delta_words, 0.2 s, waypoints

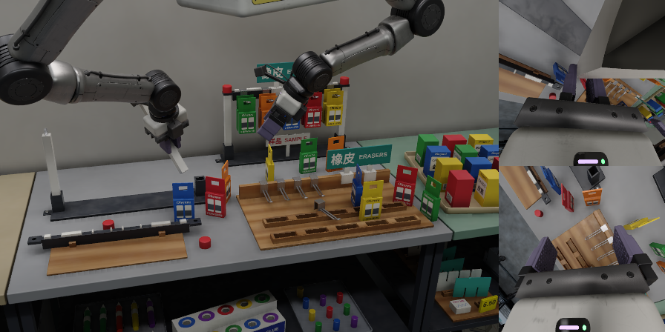R 51 493 1267, -57 82 7, 17 3 98, 94. L -198 539 1260, 2 92 38, 74 -27 61, 19. Base. Camera 1583, 0 43 90, 100 0 0

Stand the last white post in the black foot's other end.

R right 1 down 2 near 3 tipaway 2 ccw 5 tipleft 1 L right 33 down 9 away 35 tipaway 9 cw 11 tipleft 14 close 10 B500500500
